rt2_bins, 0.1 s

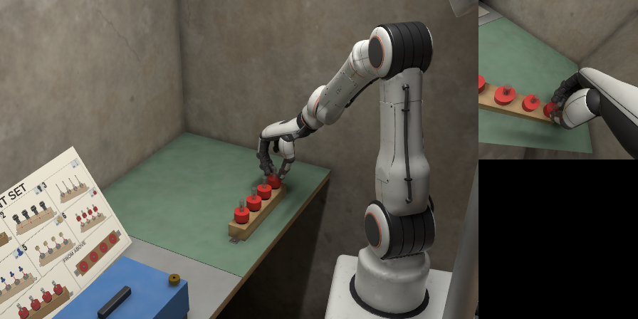R 406 -413 95, 5 -4 -100, 89 -46 6, 19, tips 21 46 177, 34 87 178, 9 87 178, -14 58 87, -31 58 78. Base. Camera 115 1012 959, 24 -84 -49, -96 -27 -1

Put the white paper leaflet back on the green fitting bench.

0 129 128 137 128 128 128 219 128 128 128 128 128 128 128 128 128 128 128 128 127 128 129 128 128 128
